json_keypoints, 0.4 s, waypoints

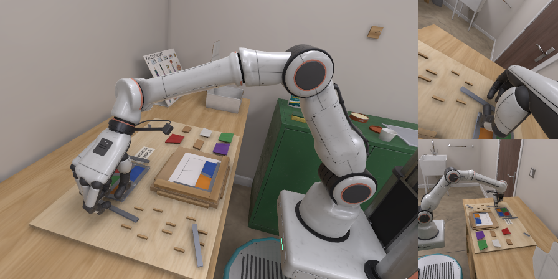R 680 214 30, 1 0 -100, 19 98 0, 6, tips 25 47 155, 25 86 157, 9 62 106, -14 57 93, -31 56 85. Base. Camera 391 541 484, 13 -85 -51, -97 -22 12
{"arm": {"points": [678.1, 214.2, 150.3, 677.1, 201.3, 30.3, 681.9, 226.4, 30.3], "thumb": [24.5, 47.2, 154.9], "index": [25.2, 86.1, 156.6], "middle": [8.7, 61.9, 105.6], "ring": [-14.3, 56.9, 93.4], "little": [-30.5, 55.7, 84.5]}, "base": [0.0, 0.0, 0.000]}

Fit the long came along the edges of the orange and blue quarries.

{"arm": {"points": [664.4, 221.9, 137.9, 663.4, 209.0, 18.0, 667.9, 234.0, 17.9], "thumb": [24.6, 47.2, 154.9], "index": [25.7, 86.1, 157.0], "middle": [8.3, 61.9, 105.0], "ring": [-13.5, 56.9, 93.5], "little": [-29.4, 55.7, 84.6]}, "base": [0.0, -0.1, 0.000]}
